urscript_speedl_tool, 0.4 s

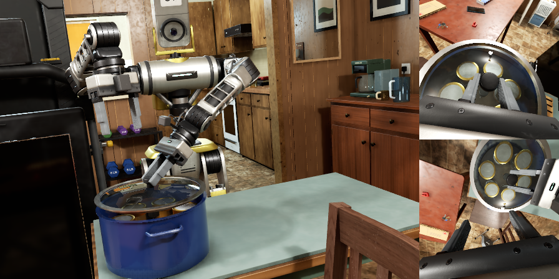R -214 117 886, 9 99 -10, 66 2 75, 78. L -179 272 974, -64 64 -42, -55 0 84, 35. Base. Camera 492, -2 18 98, 100 9 0

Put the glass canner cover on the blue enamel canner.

speedl(in_tool([0.000, 0.000, 0.000, 0.00, 0.00, 0.00]), a=5) # right
rq_move(74) # right
speedl(in_tool([-0.019, 0.001, 0.016, 0.00, -0.01, 0.00]), a=5) # left
rq_move(219) # left
set_base([0.000, 0.000, 0.000])
